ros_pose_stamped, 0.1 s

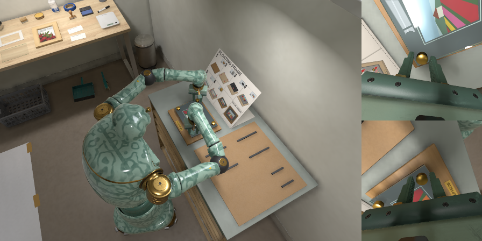R 463 -30 63, -2 1 -100, -85 53 2, 34. L 638 141 63, 0 -1 -100, -67 74 -1, 34. Base. Camera 24 -524 1201, 32 44 -84, 79 -61 -2
right_pose: {position: {x: 0.4628, y: -0.0299, z: 0.0631}, orientation: {x: 0.487, y: -0.873, z: -0.008, w: 0.008}}
right_gripper: {position: 0.0341}
left_pose: {position: {x: 0.6379, y: 0.1413, z: 0.0627}, orientation: {x: -0.361, y: 0.932, z: -0.004, w: 0.001}}
left_gripper: {position: 0.0339}
base: {forward: 0.0000, left: 0.0000, turn_left: 0.000}

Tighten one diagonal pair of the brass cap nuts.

right_pose: {position: {x: 0.4632, y: -0.0293, z: 0.0635}, orientation: {x: 0.687, y: -0.726, z: -0.007, w: 0.006}}
left_pose: {position: {x: 0.6381, y: 0.1413, z: 0.0631}, orientation: {x: -0.580, y: 0.815, z: -0.005, w: 0.001}}
base: {forward: 0.0000, left: 0.0001, turn_left: 0.000}
